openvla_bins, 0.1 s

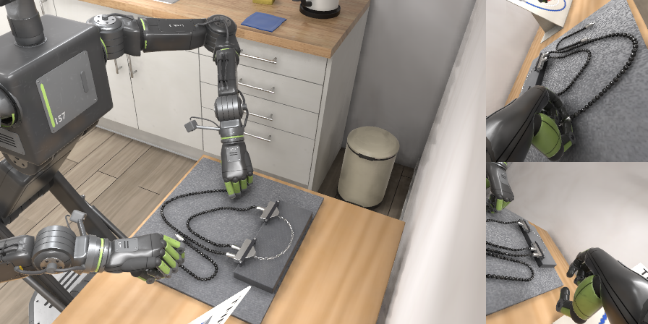R -138 214 882, 50 66 56, 83 -55 -10, 9, tips 17 29 106, 18 64 108, 6 43 74, -10 40 66, -21 39 60. L -26 82 1199, 8 76 65, -9 -64 76, 0, tips 18 -37 105, 19 -56 107, 6 -43 69, -10 -40 61, -21 -39 55. Base. Camera 830, 2 -77 -64

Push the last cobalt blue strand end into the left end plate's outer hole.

128 128 128 128 128 128 26 128 128 128 128 128 128 128 128 128 128 128 128 128 128 128 129 125 125 128 129 129 0 128 128 128 128 128 128 128 128 126 128 128 126 128 128 127 128 128 128
